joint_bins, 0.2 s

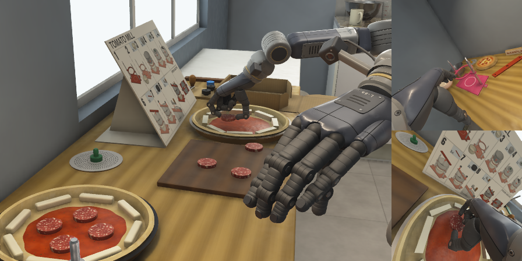R joints 48 70 -89 71 53 -51 31, 636 -278 894, 0 0 -100, 100 0 0, 25, tips 16 20 106, 16 75 107, 6 44 71, -10 41 63, -21 40 57. L joints 28 25 14 134 164 97 -173, 355 484 1086, 28 29 -91, -44 -81 -39, 96, tips 15 12 123, 21 -106 124, 4 -106 125, -13 -107 122, -28 -104 102. Torso joints 605. Base. Camera 304 924 1322, 31 -88 -35, -94 -34 2

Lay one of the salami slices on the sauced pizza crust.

128 124 127 126 125 131 128 63 128 128 128 128 128 128 128 128 128 128 128 128 128 128 128 128 128 128 128 128 128 128 255 128 128 128 128 128 128 128 128 128 128 128 128 128 128 128 128 128 128 128
